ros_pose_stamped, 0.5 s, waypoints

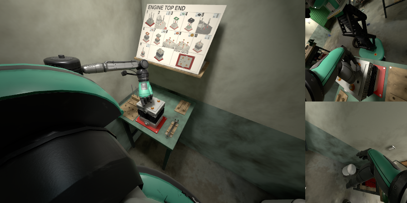R 378 -440 493, 0 0 -100, 100 0 0, 96, tips 15 -12 123, 21 106 124, 4 106 125, -13 107 122, -28 104 102. L 340 391 187, 2 0 -100, 62 79 1, 2, tips 23 -34 107, 18 -57 110, 6 -45 63, -10 -43 56, -22 -42 51. Base. Head 43 45. Camera 64 56 641, 51 48 -71, 68 -73 -1
right_pose: {position: {x: 0.3784, y: -0.4398, z: 0.4927}, orientation: {x: -0.707, y: -0.707, z: 0.000, w: 0.000}}
right_gripper: {position: 0.0960}
right_thumb: {thumb_x: 0.0149, thumb_y: -0.0120, thumb_z: 0.1231}
right_index: {index_x: 0.0211, index_y: 0.1056, index_z: 0.1242}
right_middle: {middle_x: 0.0039, middle_y: 0.1063, middle_z: 0.1253}
right_ring: {ring_x: -0.0126, ring_y: 0.1067, ring_z: 0.1216}
right_little: {little_x: -0.0282, little_y: 0.1044, little_z: 0.1022}
left_pose: {position: {x: 0.3402, y: 0.3915, z: 0.1872}, orientation: {x: 0.326, y: 0.945, z: 0.000, w: 0.008}}
left_gripper: {position: 0.0022}
left_thumb: {thumb_x: 0.0233, thumb_y: -0.0338, thumb_z: 0.1075}
left_index: {index_x: 0.0182, index_y: -0.0571, index_z: 0.1095}
left_middle: {middle_x: 0.0062, middle_y: -0.0450, middle_z: 0.0626}
left_ring: {ring_x: -0.0101, ring_y: -0.0430, ring_z: 0.0557}
left_little: {little_x: -0.0223, little_y: -0.0421, little_z: 0.0507}
base: {forward: 0.0000, left: 0.0000, turn_left: 0.000}
head: {pan: 0.751, tilt: 0.784}

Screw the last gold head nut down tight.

right_pose: {position: {x: 0.3777, y: -0.4399, z: 0.4930}, orientation: {x: -0.707, y: -0.707, z: 0.000, w: 0.000}}
left_pose: {position: {x: 0.3370, y: 0.3899, z: 0.1839}, orientation: {x: 0.394, y: 0.919, z: -0.005, w: 0.004}}
left_gripper: {position: 0.0003}
left_thumb: {thumb_x: 0.0205, thumb_y: -0.0618, thumb_z: 0.0855}
left_index: {index_x: 0.0252, index_y: -0.0301, index_z: 0.0855}
left_middle: {middle_x: 0.0063, middle_y: -0.0450, middle_z: 0.0632}
left_ring: {ring_x: -0.0102, ring_y: -0.0432, ring_z: 0.0556}
left_little: {little_x: -0.0217, little_y: -0.0421, little_z: 0.0514}
base: {forward: -0.0001, left: 0.0000, turn_left: 0.000}
